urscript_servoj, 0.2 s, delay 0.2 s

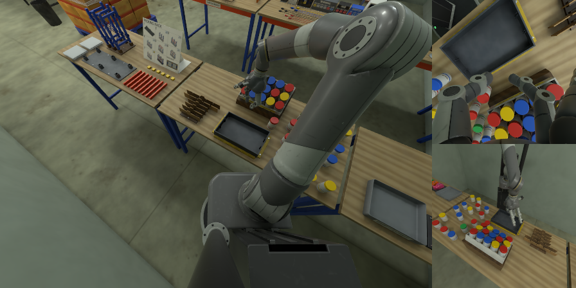R joints 36 32 39 102 -37 66 -30, 585 -34 235, -4 7 -100, 93 37 -2, 30, tips 0 -34 176, 30 125 157, 0 19 178, -30 125 157. Torso joints 870. Base. Camera 3 157 858, 45 0 -89, 0 -100 0
servoj([0.6259, 0.5534, 0.6812, 1.7810, -0.6420, 1.1554, -0.5213])
rq_move(206)
set_thumb([0.000, -0.034, 0.176])
set_index([0.030, 0.125, 0.157])
set_middle([0.000, 0.019, 0.178])
set_ring([-0.030, 0.125, 0.157])
set_torso([0.870])
set_base([0.000, 0.000, 0.0000])

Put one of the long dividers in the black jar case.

servoj([0.4134, 0.6842, 0.6137, 1.6277, -0.6441, 1.1261, -0.1451])
rq_move(239)
set_thumb([0.000, -0.021, 0.174])
set_index([0.030, 0.122, 0.158])
set_middle([0.000, 0.007, 0.174])
set_ring([-0.030, 0.122, 0.158])
set_base([0.000, 0.000, 0.0002])
